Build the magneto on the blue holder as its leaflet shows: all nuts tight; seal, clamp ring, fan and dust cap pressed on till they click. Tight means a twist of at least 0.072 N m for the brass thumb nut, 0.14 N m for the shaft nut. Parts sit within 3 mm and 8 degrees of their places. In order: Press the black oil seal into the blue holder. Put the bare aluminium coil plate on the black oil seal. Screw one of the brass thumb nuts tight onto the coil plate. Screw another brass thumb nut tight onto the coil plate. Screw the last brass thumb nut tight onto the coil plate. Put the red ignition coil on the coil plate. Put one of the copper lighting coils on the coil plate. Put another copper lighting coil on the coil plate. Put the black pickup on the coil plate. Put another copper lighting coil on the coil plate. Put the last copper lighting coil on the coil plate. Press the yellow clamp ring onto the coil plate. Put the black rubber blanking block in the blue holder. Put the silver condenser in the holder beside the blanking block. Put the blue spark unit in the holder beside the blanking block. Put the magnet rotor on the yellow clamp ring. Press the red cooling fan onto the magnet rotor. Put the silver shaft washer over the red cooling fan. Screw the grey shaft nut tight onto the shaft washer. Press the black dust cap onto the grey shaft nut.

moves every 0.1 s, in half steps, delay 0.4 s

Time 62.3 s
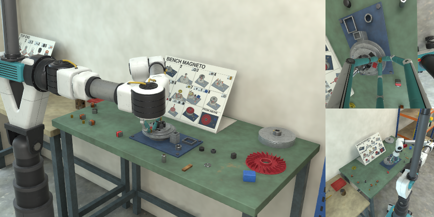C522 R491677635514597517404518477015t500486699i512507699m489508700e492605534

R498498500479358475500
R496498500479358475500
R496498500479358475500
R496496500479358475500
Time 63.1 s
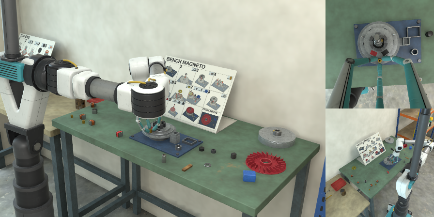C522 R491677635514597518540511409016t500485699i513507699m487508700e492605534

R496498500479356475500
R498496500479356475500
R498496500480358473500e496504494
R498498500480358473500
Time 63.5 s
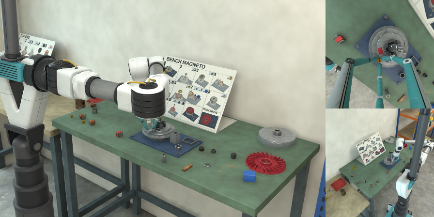C522 R491677635514597518597490479016t500485699i513507699m487508700e492605534

R496502500480358473500
R496504500479366475500
R496504500485404483500
hold
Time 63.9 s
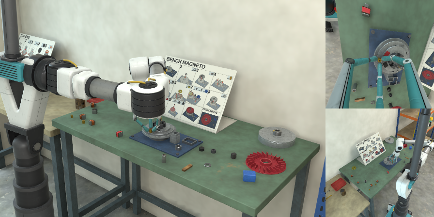C522 R491677635514597518584478550016t500485699i513507699m487508700e492605534

R498500500496482496500
hold
hold
R496498500500500500500
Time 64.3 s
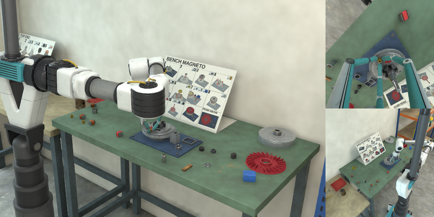C522 R491678635514597518528479594016t500485699i513507699m487508700e492605534

R496498500500506502500t500504500i496498500m504497500
R496498500502514502500
R498498500506542508500t500504500i496498500
R498498500513580515500t500499500i496498500m504498500
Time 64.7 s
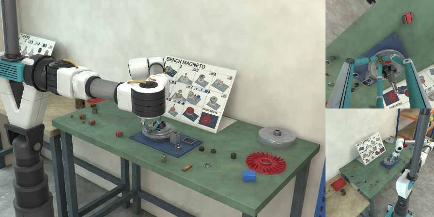C522 R491678635515597518524479595016t500485699i513507699m487508699e492605534

R498498500517612521500t500503499i497498499m503498499
R496498500519628523500t500508497i491495496m508494496e496504492
R496498500519634523500t500513495i486493493m512489494
R496498500521636523500i484492493m513488493
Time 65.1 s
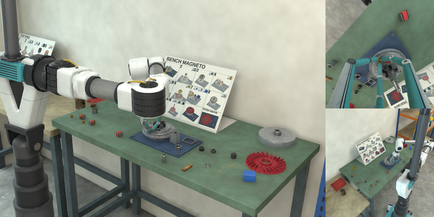C522 R491678635514597517538478590010t500489700i510506700m490506700e492605535

R498498500521636523500i484494494
R498496500521636523500m513487494
R498496500521636525500t500510497i483498494m511486494
R498498500521636525500i483500494e496508492
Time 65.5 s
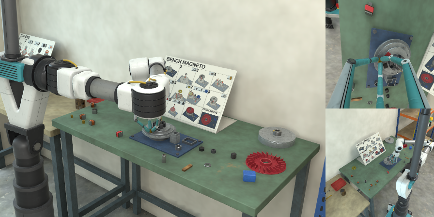C522 R491678635514597517594481528007t500490698i509503699m492507699e492605535

R496498498521636525500
R496498498521636523500i482500494m510485494
R496498500521636523500
R496496500521638523500t500511496i482501494m509485494
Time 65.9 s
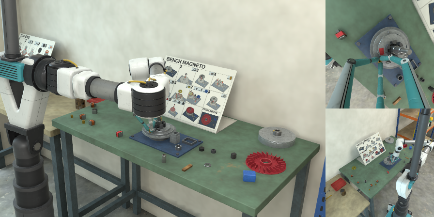C522 R491678635514597518591494459006t500490698i509501699m493507699e492605535

R496496500521638525500
R496496500521636525500
R496496500521636525500
R494496500521636525500i485496494m514490494e496504494
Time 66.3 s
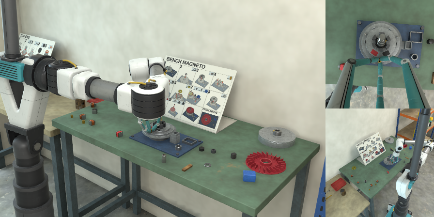C522 R491678635514597518534512407006t500490699i509502699m493506698e492605534

R494496500521636525500i487493495m516495495
R494496502521636523500
R494496502519636523500i489491495m517497495
R496496502519636525500
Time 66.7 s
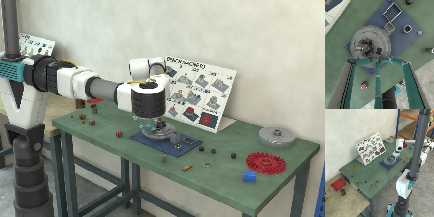C522 R491678635514597518454522414007t500490699i505507698m489499698e492605534

R496496500521636525500
R496496500521636523500e494504492
R496498500521636523500i484496494m515491493
R496498500521636525500t500507498i488501497m509492496
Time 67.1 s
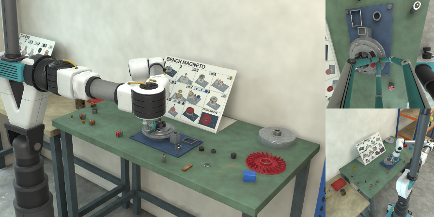C522 R491678635514597517405518476007t500490699i508505699m490502699e492605534

R496496500517614521500i487503497m509490495
R496496500511572513500i486505497m507488495
Ri487505497m506486495
hold
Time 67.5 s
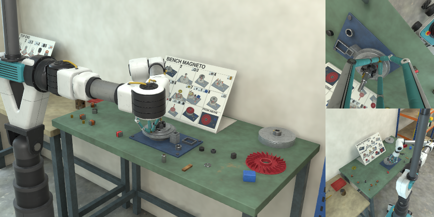C522 R491678635514597518416503554007t500491699i510501698m493507699e492606534

Rt500508497i486503497m510486494
Rt500509497i485502496m512485493
Rt500507498i489499497m510489495
Rt500502500i496500499m503496499
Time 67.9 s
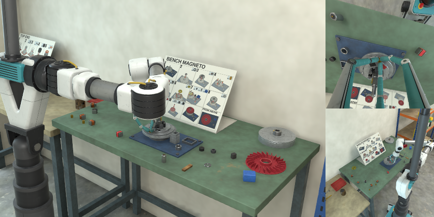C522 R491678635514597518444493583007t500490699i509502698m491507699e492605534

Rt500499500i501500500m500501500
Rt500499500i501501500m499501500
Rt500498500i501502500m498501500
Rt500498500i501502500m497501500
Rm498501500
hold
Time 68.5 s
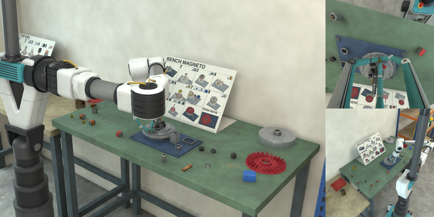C522 R491678635514597518444493583009t500489699i510502699m491507700e492605534

R496498500498492498500
R496498500492456492500
R496496500487414485500i500501500
R498494500483382479500t500499500i501502500m499500500e496504492
R498492498481370477500i501502500m499499500
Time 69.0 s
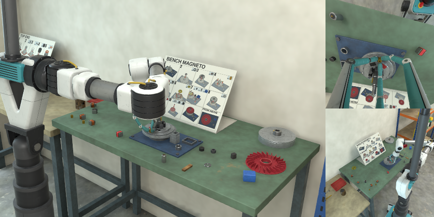C522 R491678635514597518444493583014t500487699i512504699m488508700e492605534

R498492500481366475500t500499500i501502500
R496494500479366475500
R496496500479366475500
R496498500481370477500
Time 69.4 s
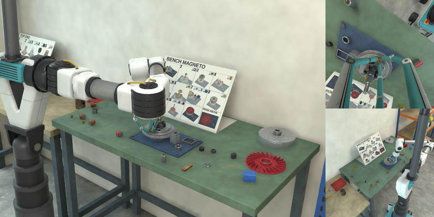C522 R491677635514597518417502555014t500487699i512505699m488508700e492605534

R496502500485398481500
R498504500491432487500
R498504500494464492500
hold
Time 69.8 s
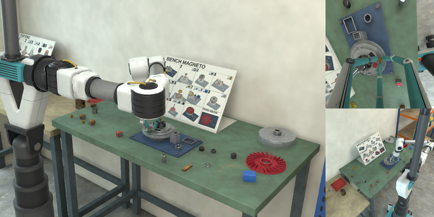C522 R491677635514597518404518479016t500486699i513507699m487507700e492605534

hold
hold
hold
R496496500502510502500t500504500i497498500m505497500
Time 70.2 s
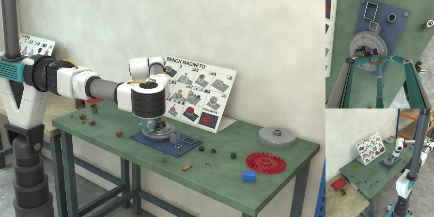C522 R491678635514597518428522435016t500486699i513507699m487507700e492605534

R496496500504526504500e496506494
R496496500509564513500t500504501i497498501
R496498500515600519500t500499500i496498500m501500499
R498498500519628523500t500501499i499501500m502499499
R498498500521638525500t500506498i492497497m508494497
